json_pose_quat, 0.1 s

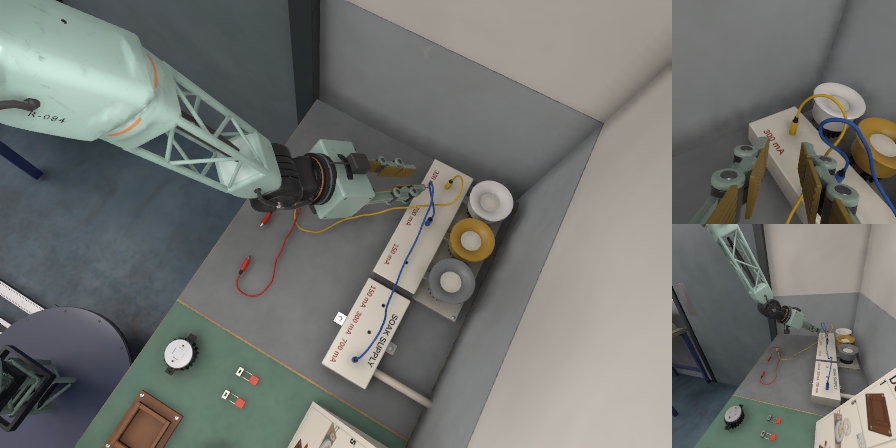R 871 -665 124, 62 -53 -58, -62 -78 5, 35. Base. Camera 443 -705 969, 30 13 -94, 51 -86 4
{"arm": {"position": [0.871, -0.665, 0.124], "rotation": [0.171, 0.841, -0.284, 0.427], "gripper": 0.035}, "base": [0.000, 0.000, 0.000]}

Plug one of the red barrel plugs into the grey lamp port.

{"arm": {"position": [0.856, -0.643, 0.136], "rotation": [0.143, 0.884, -0.267, 0.356], "gripper": 0.044}}
